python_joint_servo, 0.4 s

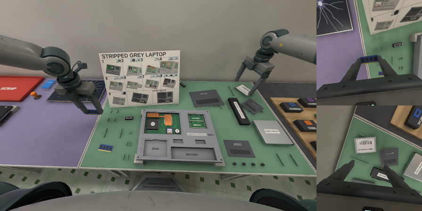R joints 99 54 -106 74 -85 85 -85, 671 -501 87, -3 -6 -100, -97 -25 4, 114. L joints -42 129 28 131 100 -57 60, 448 328 104, -1 0 -100, -1 -100 0, 66. Torso joints 622. Base. Camera 130 2 558, 62 2 -78, 3 -100 0
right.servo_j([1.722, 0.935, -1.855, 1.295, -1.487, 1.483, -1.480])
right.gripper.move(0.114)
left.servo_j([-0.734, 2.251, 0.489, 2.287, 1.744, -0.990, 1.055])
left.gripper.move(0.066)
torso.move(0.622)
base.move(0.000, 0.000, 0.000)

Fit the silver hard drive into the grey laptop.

right.servo_j([1.666, 0.853, -1.825, 0.950, -1.459, 1.486, -1.941])
left.gripper.move(0.055)
